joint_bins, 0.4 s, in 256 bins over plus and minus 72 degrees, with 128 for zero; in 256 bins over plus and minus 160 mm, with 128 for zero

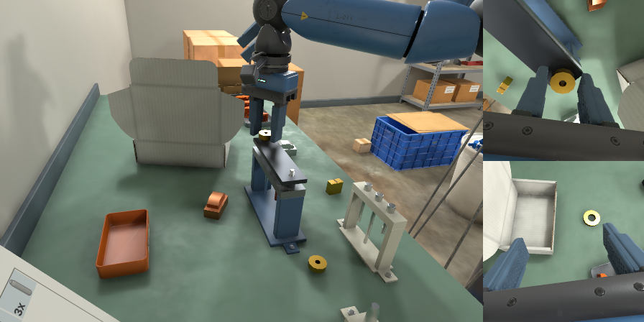R joints 11 6 112 4 -72 161, 608 -298 267, 72 -6 -69, 8 -98 17, 94. L joints -26 33 63 0 -96 -104, 573 -27 151, 0 0 -100, 76 -65 0, 39. Torso joints 845. Base. Camera 646 540 399, -4 -87 -49, -100 3 3

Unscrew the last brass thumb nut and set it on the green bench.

128 128 128 128 128 128 255 128 128 128 128 128 71 60 128 128 128 128
